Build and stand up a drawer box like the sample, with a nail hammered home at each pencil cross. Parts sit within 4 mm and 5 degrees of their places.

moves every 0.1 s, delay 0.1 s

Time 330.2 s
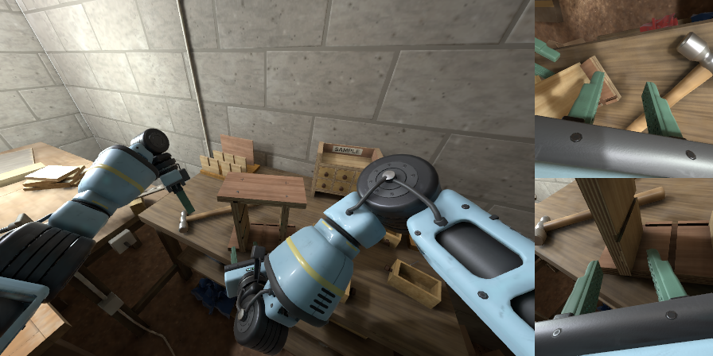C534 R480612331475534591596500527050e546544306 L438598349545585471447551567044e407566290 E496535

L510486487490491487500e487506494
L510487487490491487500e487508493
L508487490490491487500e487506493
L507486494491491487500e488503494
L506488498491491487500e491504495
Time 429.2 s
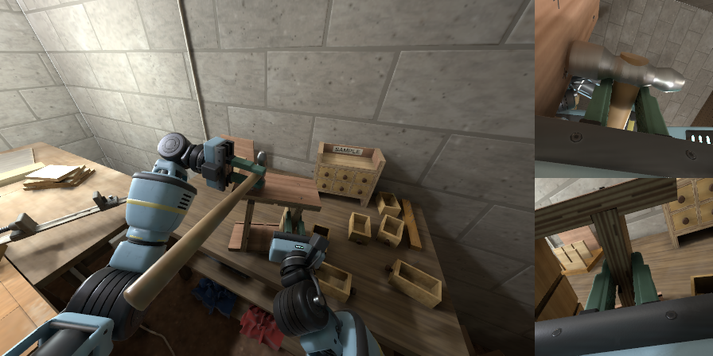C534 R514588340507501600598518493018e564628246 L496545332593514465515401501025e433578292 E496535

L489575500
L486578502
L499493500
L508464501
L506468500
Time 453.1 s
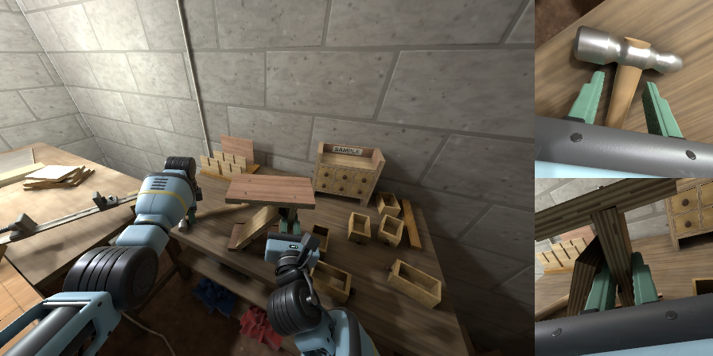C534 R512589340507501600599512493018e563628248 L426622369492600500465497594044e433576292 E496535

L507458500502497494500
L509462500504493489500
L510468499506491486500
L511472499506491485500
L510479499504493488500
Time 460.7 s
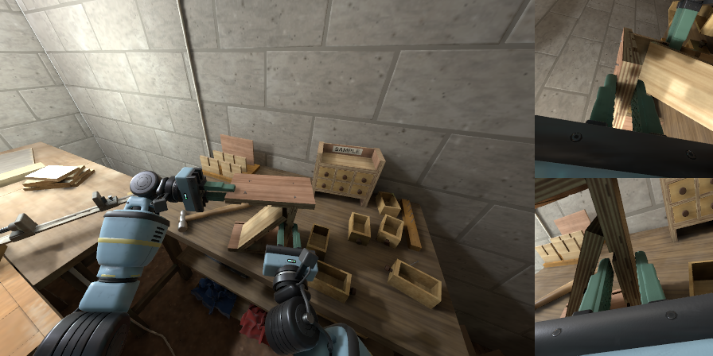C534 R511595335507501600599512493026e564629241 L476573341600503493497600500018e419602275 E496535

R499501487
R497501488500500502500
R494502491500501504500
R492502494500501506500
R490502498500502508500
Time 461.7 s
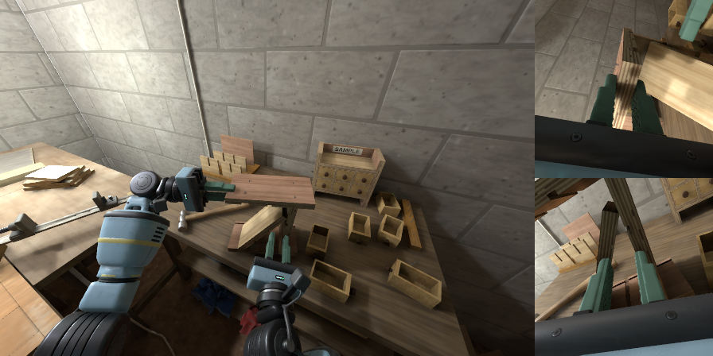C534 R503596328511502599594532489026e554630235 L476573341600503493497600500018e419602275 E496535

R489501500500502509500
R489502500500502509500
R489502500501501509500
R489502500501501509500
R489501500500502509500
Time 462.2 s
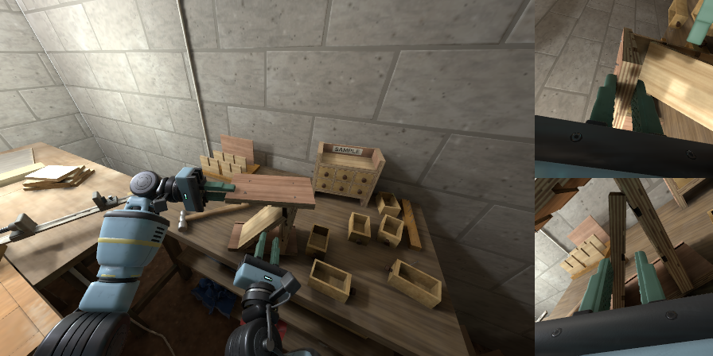C534 R497597328513503599587548487026e547629234 L476573341600503493497600500018e419602275 E496535

R489502500500502509500e488497502
R489501500500501509500e492497506
R491501502500501508500e495497509
R495501507500501505500e498498513
R498502508500501503500e501499511
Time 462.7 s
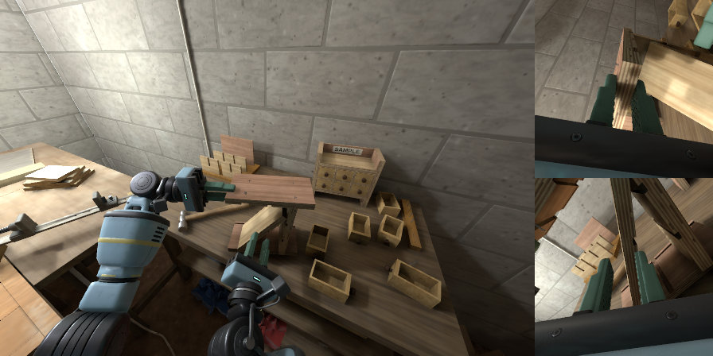C534 R492598329515505599578561485026e542628238 L476574342600503493497600500018e419603275 E496535

hold
hold
hold
R502501501501498500512
R503502501502497500500
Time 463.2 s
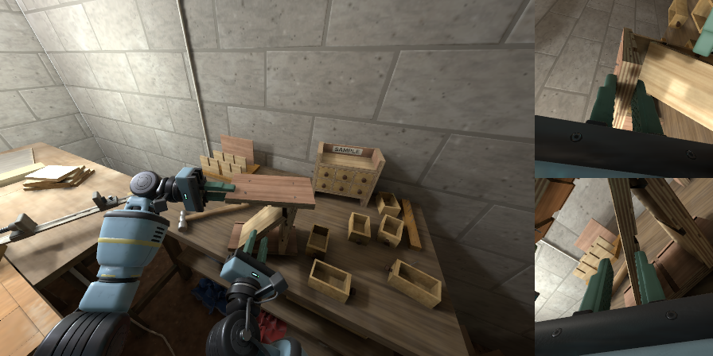C534 R492598331516505599577562485026e543628239 L476574342600503493497600500018e419602275 E496535

R504503501502497501500
R503503501502497501500
R504503502503496501500
R505503504503496501500
R504502515
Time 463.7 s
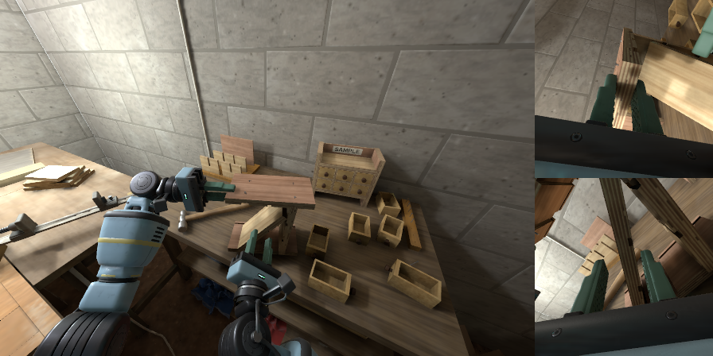C534 R494600332509501600577564493038e550629239 L476574342600503493497600500018e419602275 E496535

R503501525
R502500524500499500500
R501500517
R501500509
hold
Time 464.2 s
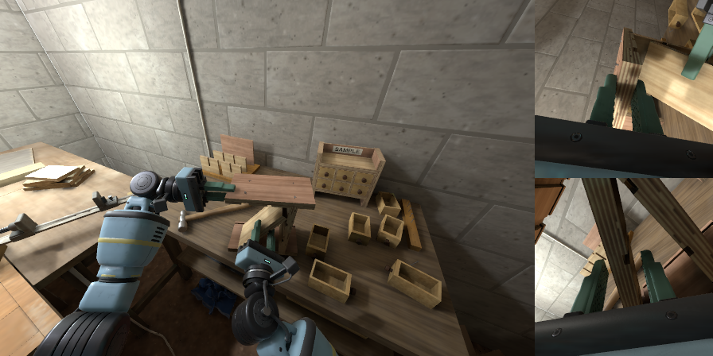C534 R495600342507500600577564495038e551628246 L476574341600503493497600500018e419602275 E496535

hold
hold
R500500500500500500462
hold
hold
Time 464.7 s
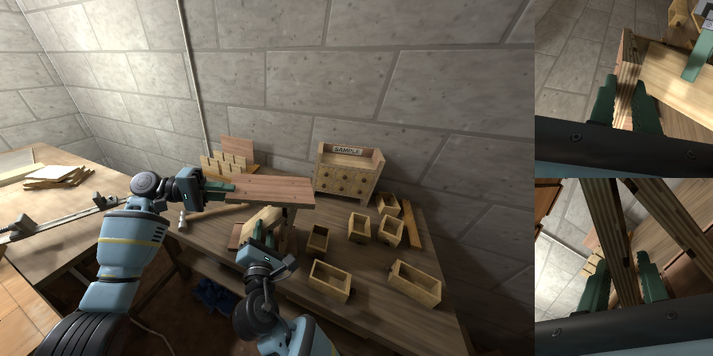C534 R495600342507500600576564495018e550628246 L476574342600503493497600500018e419602275 E496535

hold
hold
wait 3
R499498500500500497500 L501497501500500502500
R497495500500500494500 L501495501500500504500
R495493499499500491500 L503494501500500505500
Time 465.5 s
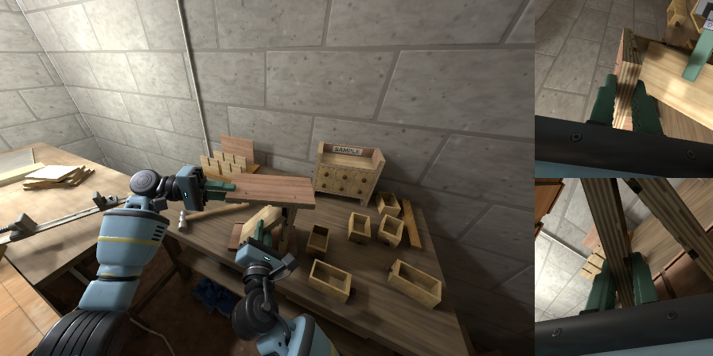C534 R494599342507500600579561494018e550627246 L476572342600507493493600500018e418601276 E496535

R494492499499500489500 L504494500500500505500
R492492499500500488500 L504493500500499506500
R491492500500500488500 L504493500501499506500
R490493500500500488500 L504493500501500505500
R489495500499500488500 L504494500501500504500
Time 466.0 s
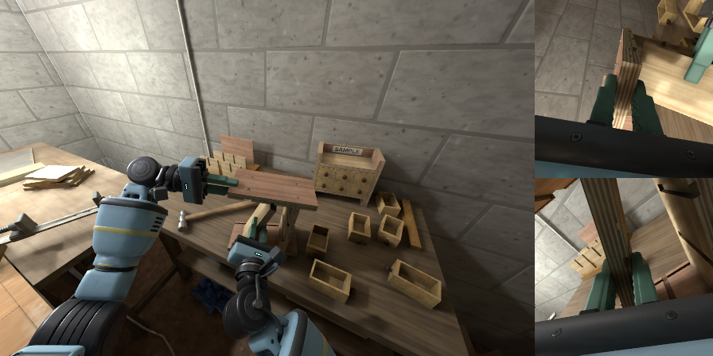C534 R490596342507500600590542493018e547626250 L478569342598517493483599500018e417597279 E496535

R490496501499500488500 L503495500500500503500
R491496501500500490500 L502497500500500502500
R493497500500500492500 L501498500
R494498500500500494500
R497498500500499496500
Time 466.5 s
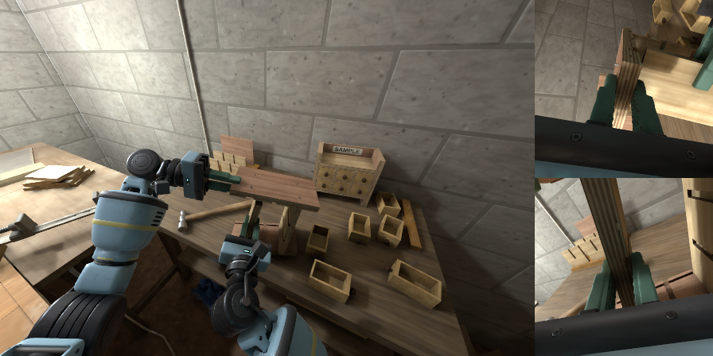C534 R485594342508500600596526493018e544624252 L479568342598521493479598500018e417595280 E496535

R499499500
hold
hold
hold
R498499500500501498500
R496499501500501496500
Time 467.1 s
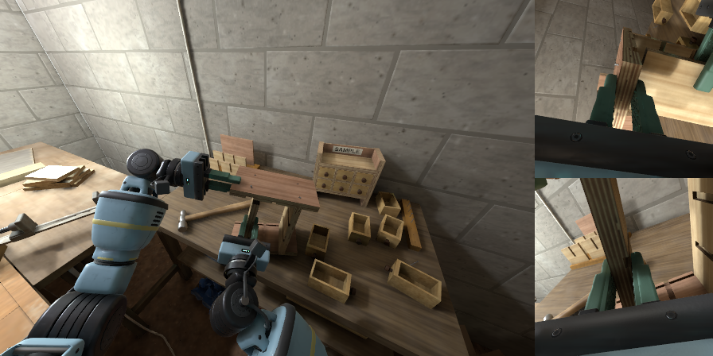C534 R485594342507500600597523493018e543624253 L479568342598521493479598500018e417595280 E496535

R494499501500501495500
R494500500500500494500
R495500500500500495500e499498505
R496500500500500496500e500498505
R498501500
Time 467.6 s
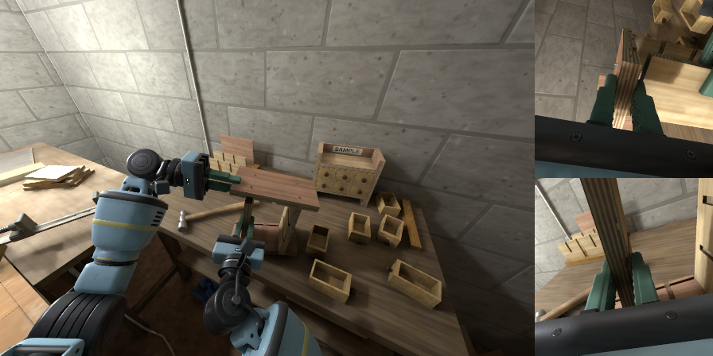C534 R482594342508500600599514492018e542623255 L479568342598520493479598500018e417595280 E496535

R499501500500500499500
R499501500500500499500
R499501500
R500501500
hold
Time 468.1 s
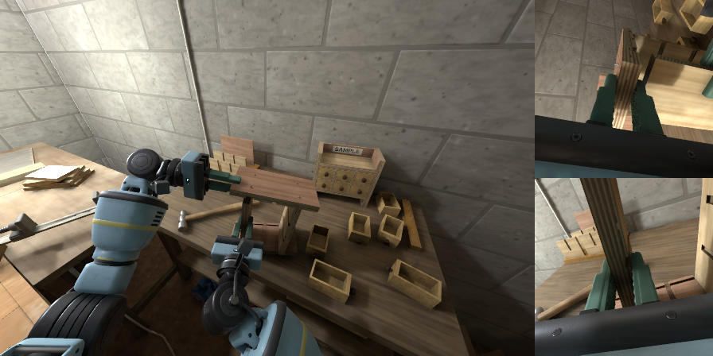C534 R482595342508500600599513492018e542623255 L479568342598521493479598500018e417595280 E496535

hold
R501500500500500501500 L500501501500500499500
R502500500 L500503501499500497500
R502500499500500502500 L500505501499500497500
R502500499 L500504500500500497500
R501500500500500501500 L500503500500500498500
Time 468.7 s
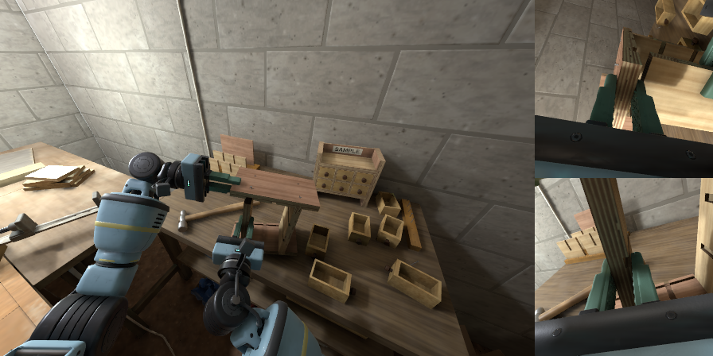C534 R482595342508500600599515492018e542623254 L479569342598517493483599500018e418597279 E496535

R501500500 L500502500500500498500
L500502500
L500502500
L500501500500500499500
hold
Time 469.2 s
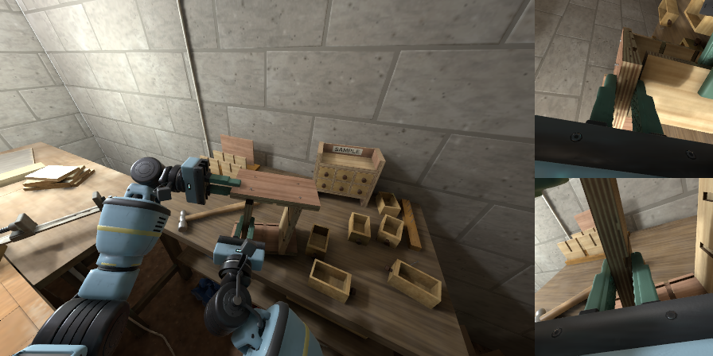C534 R483595342508500600598516492018e542623254 L479570342599514493486599500018e418598278 E496535

hold
L500500501500500500510
hold
L500500500
hold
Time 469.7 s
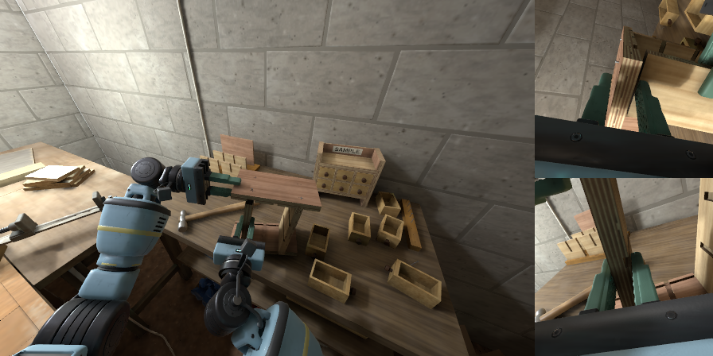C534 R483595342508500600598516492018e542623254 L479570342599514493486599500028e418598278 E496535

hold
hold
hold
L490499501500500500512
L478497502
L466496503500501501500
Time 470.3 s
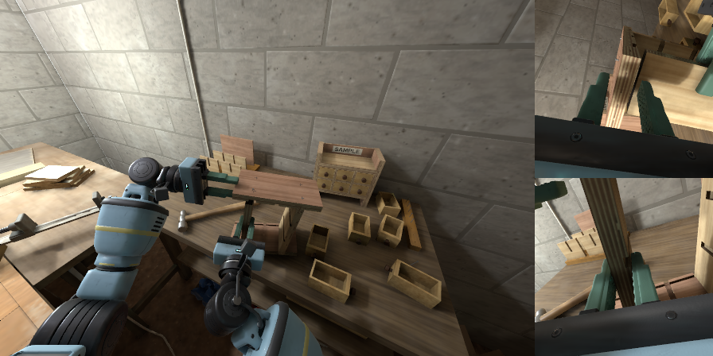C534 R483595342508500600598516492018e542623254 L475570342599514493486599500040e416597278 E496535

L462498504502502503500
L470505506505505507500
L483512507508508510500
L490514508510510512500e492472514
L491515508510510513500e490470513
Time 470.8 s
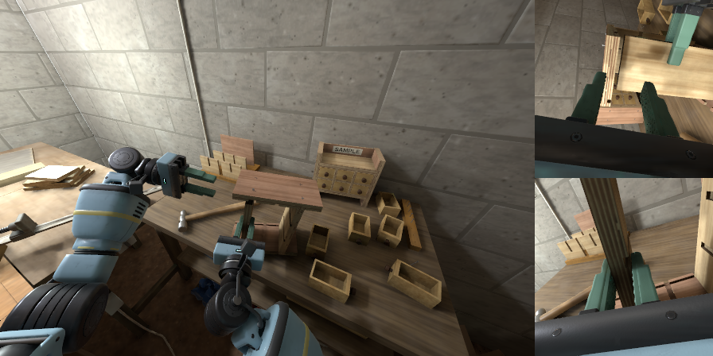C534 R483595342508500600598516492018e542623254 L461573346595528484474596512040e409587283 E496535

L489515508510510513500e491469512
L489515508510509513500e495471512
L489515509510509513500e498470511
L489515509509509513500e501471511
L489515509509510513500e505473510
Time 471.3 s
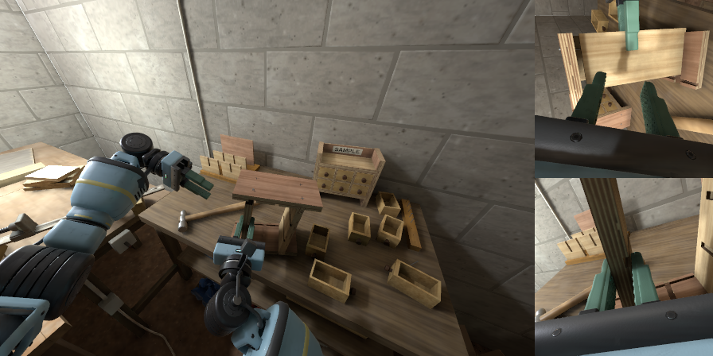C534 R483595342508500600598516492018e542623254 L455581350581553475457583535040e407571289 E496534

L489516509510510513500e509476510
L489514510510510513500
L489514510510509513500
L489515510510509513500
L488515510510510512500
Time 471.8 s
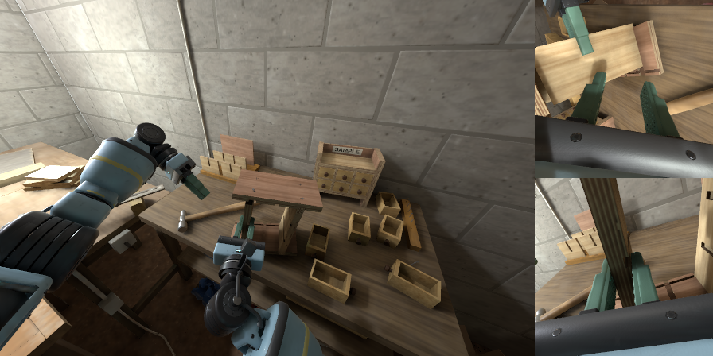C534 R483595342508500600598516492018e542623254 L448590355561574473448563557040e413559294 E496535

L488514511510510512500
L487514511510509513500
L488514511510510513500
L487513511510510513500
L488513511510510513500
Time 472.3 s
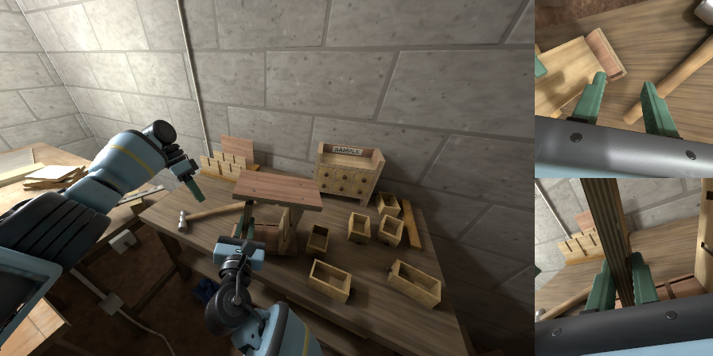C534 R483595342508500600598516492018e542623254 L441597361537590479449539577040e419553296 E496535

L487513512510509513500
L488513512510509512500
L488513512510510512500
L487513512509510512500
L488512512509509512500
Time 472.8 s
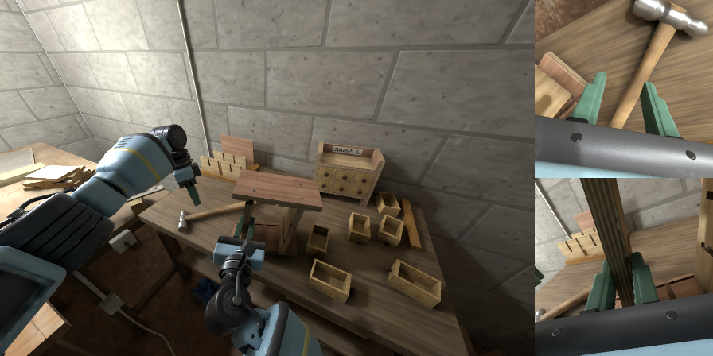C534 R483595342508500600598516492018e542623254 L434604367512599491458513590040e419555296 E496535

L490516510508507510500
L492520507506505508500
L496521504503503504500
L499518502
L500511500501500500500
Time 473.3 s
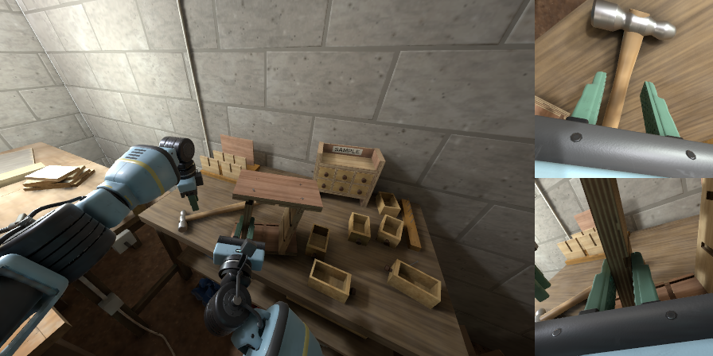C534 R483595342508500600598516492018e542623254 L431614370500600499466501594040e418560295 E496535

L500503500
L500500500500500500500
hold
hold
L500508500
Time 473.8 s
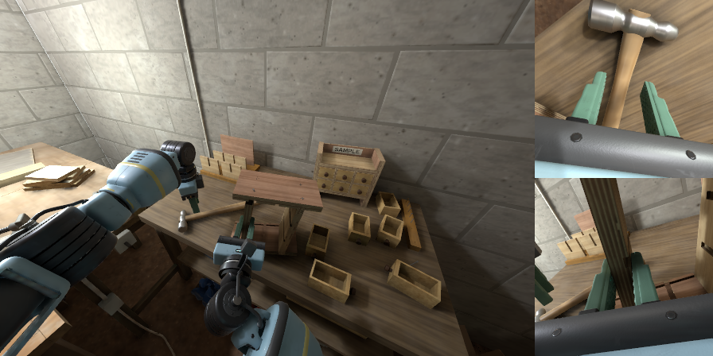C534 R483595342508500600598516492018e542623254 L431615370500600500466500594040e418561295 E496535

L499516500
L499521500
L500520500
L500518500
L500514500
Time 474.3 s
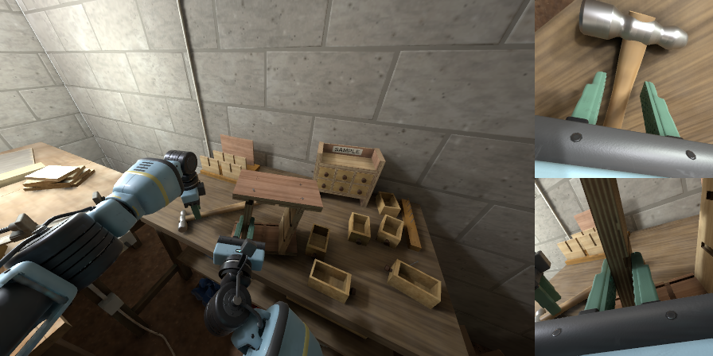C534 R483595342508500600598516492018e542623254 L431624370500600499466501594040e420565294 E496535

L499507501501500500500
hold
hold
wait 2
L501502500
L500504500
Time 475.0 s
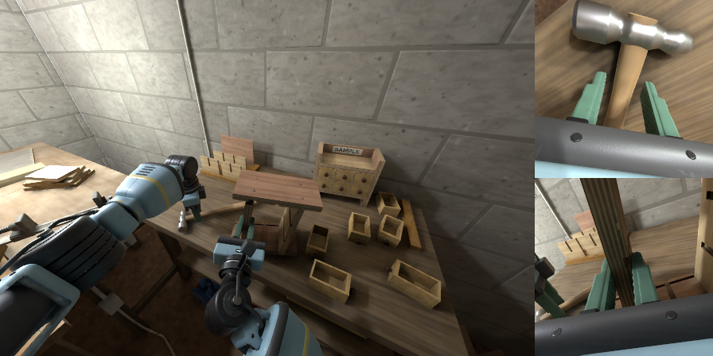C534 R483595342508500600598516492018e542623254 L430626370500600500466500594040e420566294 E496535

L500504500
L500504500
L501505500
L500505500
L500504500
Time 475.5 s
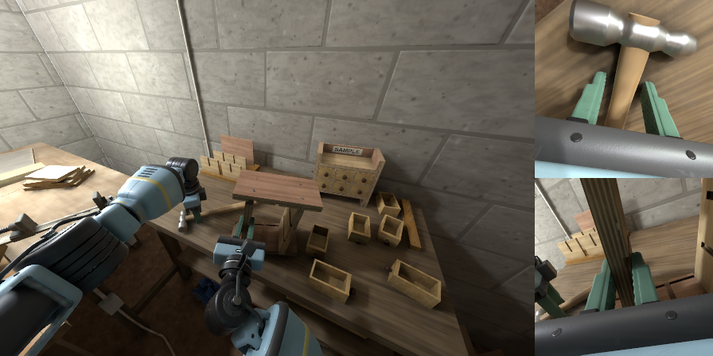C534 R483595342508500600598516492018e542623254 L430629370500600500466500594040e421566294 E496535

L500500500
hold
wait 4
L500500500500500500460
hold
hold
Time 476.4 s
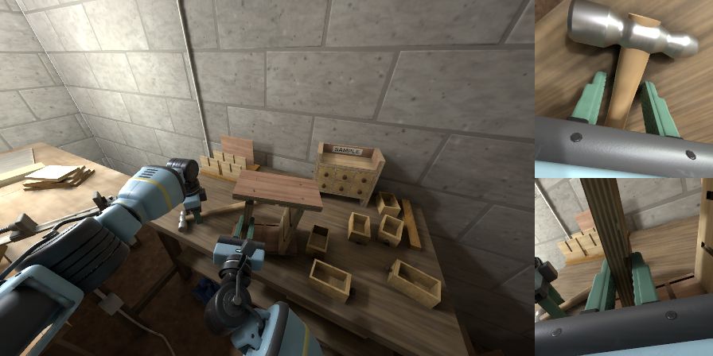C534 R483595342508500600598516492018e542623254 L430629370500600500466500594033e421566294 E496535

hold
hold
hold
L500489500
L501477500
L502462503503502501500
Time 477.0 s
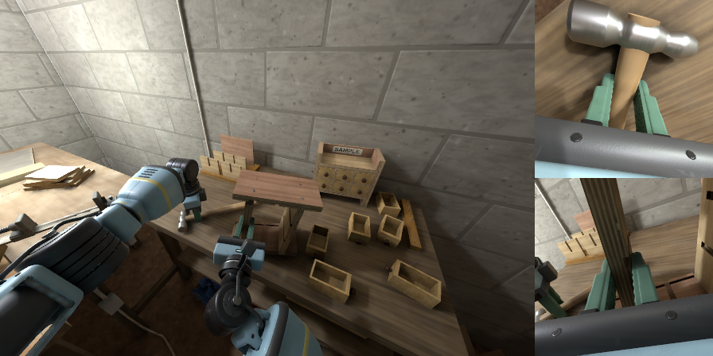C534 R483595342508500600598516492018e542623254 L430626370500600500466500594023e420565294 E496535

L505454506505505501500
L509453511509508502500
L512458514512511502500
L513460516514512502500
L512461517514512502500
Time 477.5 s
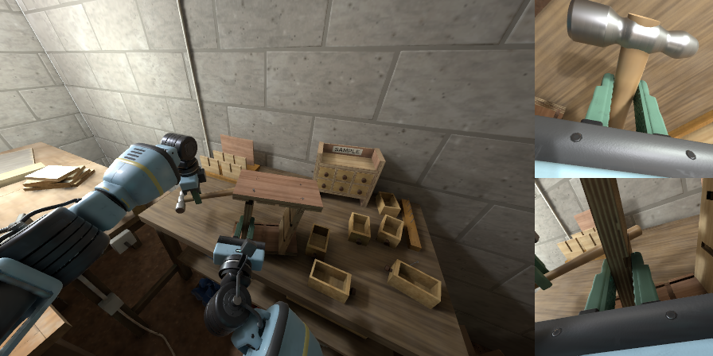C534 R483595342508500600598516492018e542623254 L435604376498599516479484597023e414559294 E496535

L513461517514512503500
L514460516515512503500
L514460516515512502500e495486500
L513461516514512502500e497485500
L514460516514512502500e500486501
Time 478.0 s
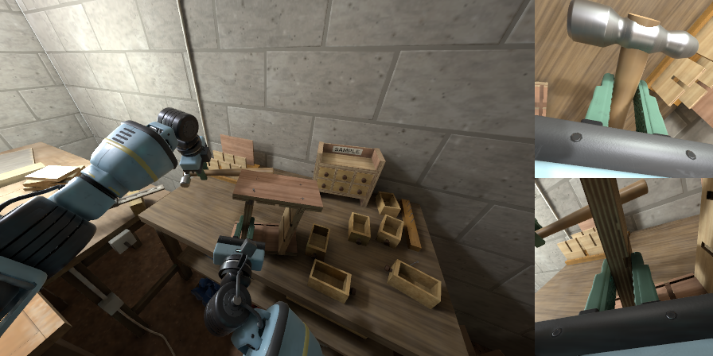C534 R483595342508500600598516492018e542623254 L442584385501591541503459591023e412552294 E496535

L515461514514512503500e501488501
L516460511514512503500e499489500
L517462507514512503500e497491500
L519463502514512503500e494494498
L521464498514512503500e493495498
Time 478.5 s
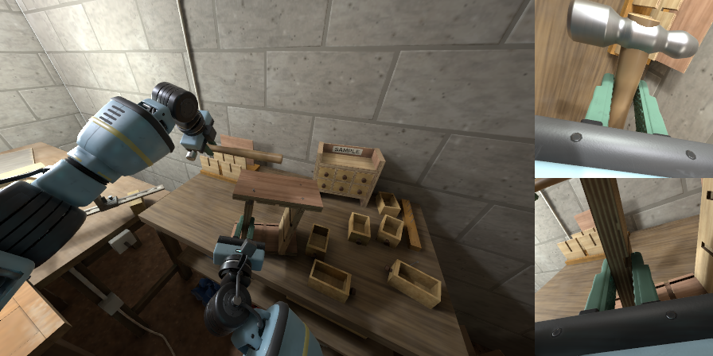C534 R483595342508500600598516492018e542623254 L450563392508578562525438574023e411547294 E496535

L522465496514512504500e493494498
L522465495514512504500
L522464494514512504500
L522465494513512503500
L522465494513512503500
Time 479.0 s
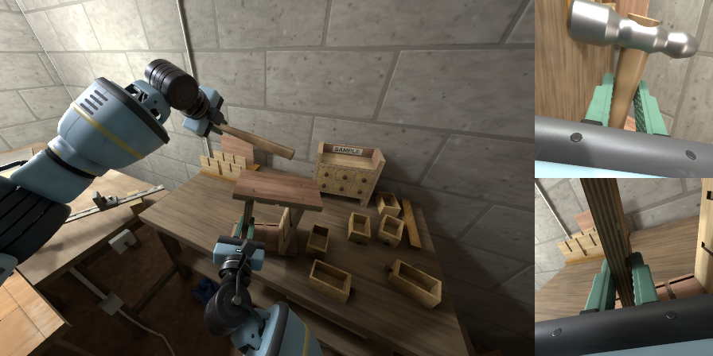C534 R483595342508500600598516492018e542623254 L462545390520561577544424548023e408544293 E496535

L522464493514512504500
L523465493514512504500
L521468494513511503500
L513480496508507502500
L504492498
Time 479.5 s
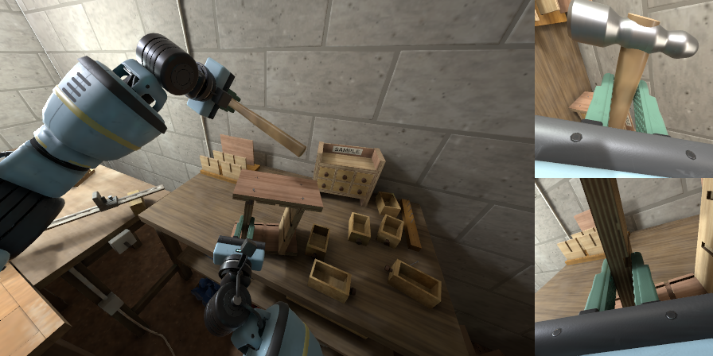C534 R483595342508500600598516492018e542623254 L474527387534543583557420519023e409541293 E496535

hold
hold
L510488492506505502500
L519478485512511503500
L523476478514513504500
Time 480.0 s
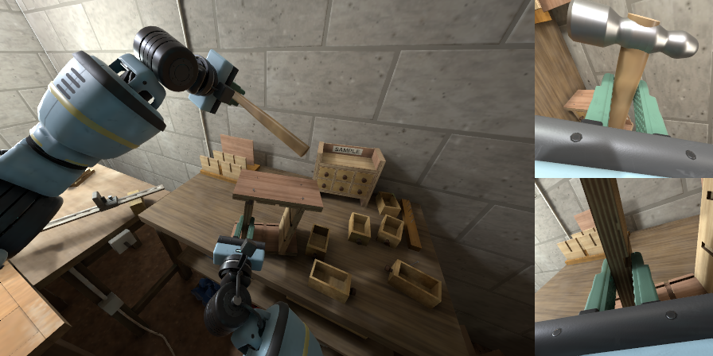C534 R483595342508500600598516492018e542623254 L478522384540537584560420506023e408541293 E496535

L522481474514512504500
L522483471514512504500
L522484470514512504500
L522484470514512503500
L522484470513512503500
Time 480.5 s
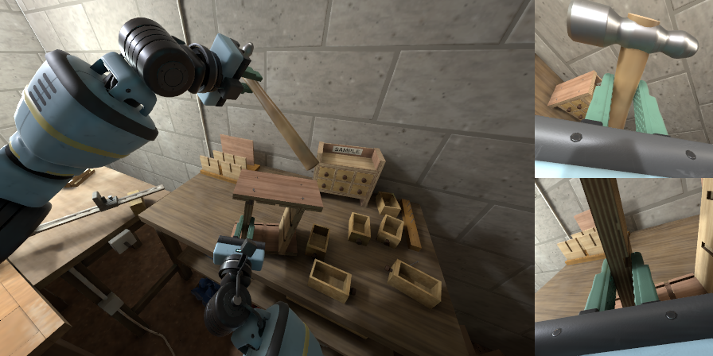C534 R483595342508500600598516492018e542623254 L491513369557519580563428472023e404543291 E496535

L522484470513513504500
L522483469514513504500
L521484469514512503500
L521486468514512503500
L519490466514512503500
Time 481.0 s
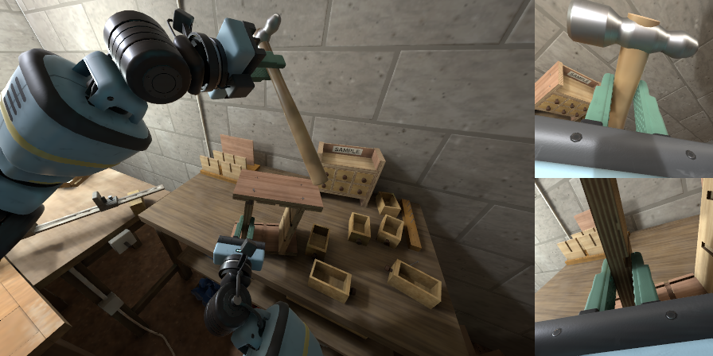C534 R483595342508500600598516492018e542623254 L503505352574505568558443442023e402543291 E496535

L517495462513513503500
L514501458513513503500
L511505454513513503500
L510507453513513502500
L510508452513514502500
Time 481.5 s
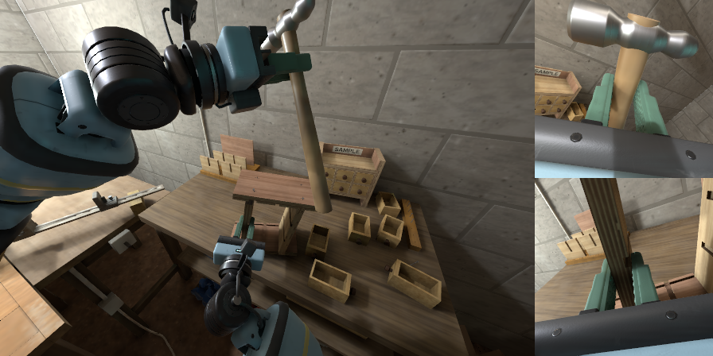C534 R483595342508500600598516492018e542623254 L510506329588495548543463418023e397546288 E496535

L510509452513514502500
L510509452513513502500
L510509452513513502500
L509509453513513502500
L508508458511512502500
